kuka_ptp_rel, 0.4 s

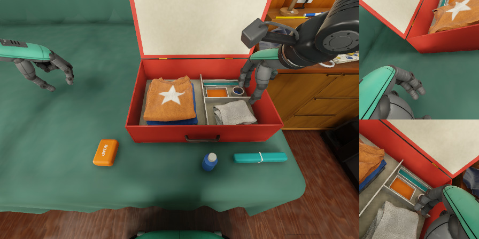R joints 108 63 -72 125 64 -83 60, 570 -186 164, -9 1 -100, 100 0 -9, 53, tips 15 13 125, 24 81 126, 6 81 126, -10 40 66, -21 39 59. L joints 85 75 -49 94 102 -68 -34, 618 359 148, 0 0 -100, -69 73 0, 34, tips 15 -23 125, 24 -71 125, 7 -72 126, -10 -40 66, -22 -39 59. Torso joints 21. Base. Head 0 27. Camera 295 0 435, 56 0 -83, 0 -100 0

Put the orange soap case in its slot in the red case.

R: PTP_REL {A1 1.92, A2 -7.21, A3 -2.45, A4 2.04, A5 -2.61, A6 -4.22, A7 8.08}
R: GRIP(96.0)
R: SET_thumb({thumb_x -0.1, thumb_y -19.2, thumb_z -0.8})
R: SET_index({index_x 0.1, index_y 18.9, index_z -0.8})
R: SET_middle({middle_x 0.0, middle_y 19.7, middle_z -0.9})
L: GRIP(33.7)
